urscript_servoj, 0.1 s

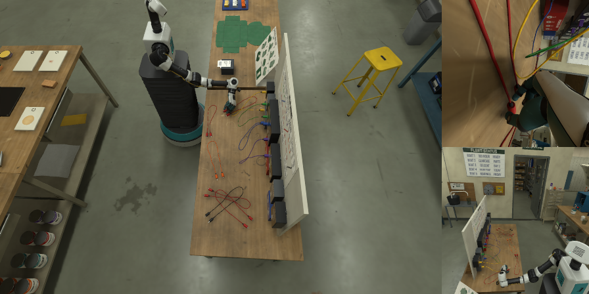R joints 39 -5 47 -61 -98 40, 494 -336 14, -63 -44 -64, 57 -82 0, 13, tips 15 28 124, 15 67 125, 7 44 74, -10 41 66, -21 40 59. Torso joints 324. Base. Camera 582 -1487 1562, -7 46 -88, 100 5 -5
servoj([0.6813, -0.0814, 0.8249, -1.0683, -1.7173, 0.6953])
rq_move(221)
set_thumb([0.015, 0.028, 0.124])
set_index([0.015, 0.067, 0.125])
set_middle([0.007, 0.044, 0.074])
set_ring([-0.010, 0.041, 0.066])
set_little([-0.021, 0.040, 0.059])
set_torso([0.324])
set_base([0.000, 0.000, 0.0000])

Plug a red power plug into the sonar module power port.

rq_move(236)
set_thumb([0.015, 0.032, 0.124])
set_index([0.015, 0.063, 0.125])
set_middle([0.006, 0.043, 0.074])
set_ring([-0.010, 0.041, 0.065])
set_base([0.000, 0.000, -0.0001])
